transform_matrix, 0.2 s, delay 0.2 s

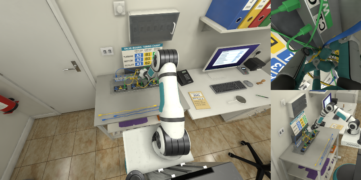R 798 -46 957, 81 13 -58, -22 97 -9, 17, tips 0 -4 144, 26 -8 108, 16 21 108, -8 18 148, 20 7 93. Base. Camera 15 172 1732, 58 -12 -81, -20 -98 0
matrix: -0.549 -0.221 0.806 0.798 -0.196 0.972 0.132 -0.046 -0.812 -0.086 -0.577 0.957; gripper: 0.017; thumb: 0.000 -0.004 0.144; index: 0.026 -0.008 0.108; middle: 0.016 0.021 0.108; ring: -0.008 0.018 0.148; little: 0.020 0.007 0.093
base: 0.000 0.000 0.000

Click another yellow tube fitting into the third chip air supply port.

matrix: -0.552 -0.221 0.804 0.797 -0.196 0.972 0.132 -0.046 -0.811 -0.085 -0.579 0.961; gripper: 0.013; thumb: 0.000 0.014 0.131; index: 0.026 -0.008 0.109; middle: 0.016 0.022 0.108; ring: 0.000 -0.001 0.137; little: 0.020 0.007 0.094
